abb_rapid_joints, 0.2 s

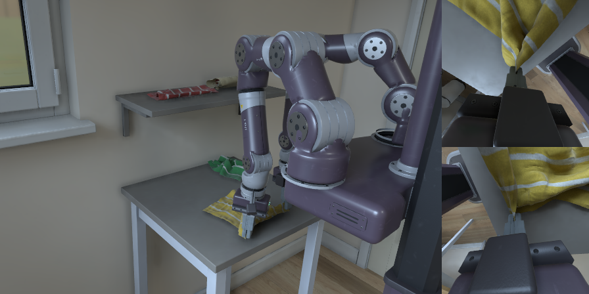R joints -21 35 50 94 22 3 -90, 319 -85 815, -6 0 -100, 100 -2 -6, 3. L joints -15 39 45 114 3 -21 -46, 284 131 814, 7 0 -100, -85 -52 -6, 2. Torso joints 778. Base. Camera -332 803 1407, 70 -63 -35, -66 -75 5
T_ROB_R: MoveAbsJ [-20.9,35.1,50.5,94.3,22.1,3.2,-90.3], vmax, fine, tool0;
T_ROB_R: g_MoveTo 2.7;
T_ROB_L: MoveAbsJ [-15.4,39.4,44.6,113.5,2.5,-21.4,-45.5], vmax, fine, tool0;
T_ROB_L: g_MoveTo 2.0;
Set_torso [777.9];
Set_base [0.0,0.0,0.0];

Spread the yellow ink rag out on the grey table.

T_ROB_R: MoveAbsJ [-20.8,38.1,48.6,93.8,21.3,2.5,-89.6], vmax, fine, tool0;
T_ROB_R: g_MoveTo 0.0;
T_ROB_L: MoveAbsJ [-15.2,40.9,44.9,112.2,2.2,-21.5,-45.3], vmax, fine, tool0;
T_ROB_L: g_MoveTo 0.5;
Set_base [0.1,0.0,0.0];
